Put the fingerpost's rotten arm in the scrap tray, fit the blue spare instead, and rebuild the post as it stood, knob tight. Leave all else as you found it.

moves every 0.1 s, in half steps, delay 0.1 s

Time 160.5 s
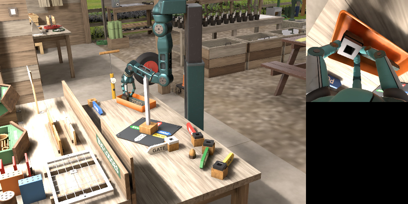C522 R443704806500600500569500428039t500448653i514508654m486508654e512664765

Rt500528495i488493495m511494494
Ri486492493m514492492
Ri484491491m515491491
Ri482490489m516490490
hold
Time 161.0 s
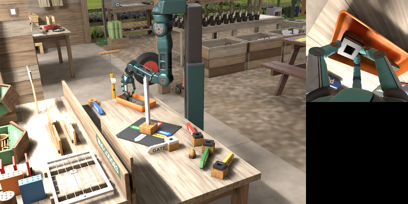C522 R443704806500600500569500428037t500449654i513507654m487507654e512664765

hold
R494484498500504500500
R480470496500510500500
R446470491500524500500
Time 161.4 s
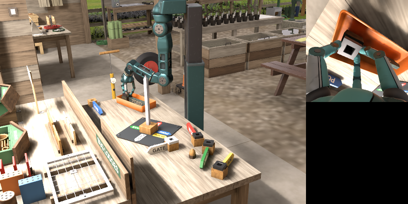C522 R443702806500600500567500426037t500449654i512507653m488507653e512664765

R414480485500538500500
R390486481500544500500
R380490479500542500500
R378492477500534500500
